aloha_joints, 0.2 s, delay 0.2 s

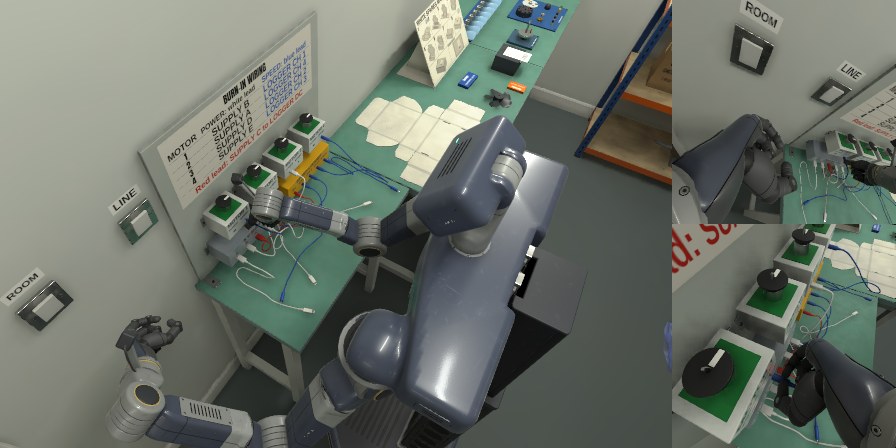R joints -17 43 -14 76 -17 -105 122, 588 -55 202, 43 33 -84, 5 -94 -35, 0, tips 17 36 107, 19 56 108, 7 45 62, -10 43 56, -22 42 51. L joints 57 46 -20 92 74 -100 41, 495 315 371, 8 -87 -48, -94 -23 26, 11, tips 17 -28 106, 17 -66 108, 7 -43 74, -10 -40 66, -21 -39 60. Torso joints 666. Base. Camera 30 464 1216, 28 -51 -81, -86 -51 2
[0.997, 0.804, -0.349, 1.607, 1.284, -1.742, 0.720, 0.12, 0.017, -0.028, 0.106, 0.017, -0.066, 0.108, 0.007, -0.043, 0.074, -0.010, -0.040, 0.066, -0.021, -0.039, 0.060, -0.296, 0.748, -0.252, 1.325, -0.299, -1.838, 2.136, 0.00, 0.017, 0.036, 0.107, 0.019, 0.056, 0.108, 0.007, 0.045, 0.062, -0.010, 0.043, 0.056, -0.022, 0.042, 0.051, 0.666, 0.000, 0.000, 0.000]

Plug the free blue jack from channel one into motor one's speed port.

[0.993, 0.806, -0.351, 1.599, 1.281, -1.738, 0.718, 0.12, 0.017, -0.028, 0.106, 0.017, -0.066, 0.108, 0.007, -0.043, 0.074, -0.010, -0.040, 0.066, -0.021, -0.039, 0.060, -0.295, 0.776, -0.245, 1.271, -0.293, -1.809, 2.133, 0.00, 0.021, 0.058, 0.091, 0.023, 0.034, 0.092, 0.007, 0.046, 0.063, -0.011, 0.043, 0.056, -0.022, 0.042, 0.051, 0.666, 0.000, 0.000, 0.000]
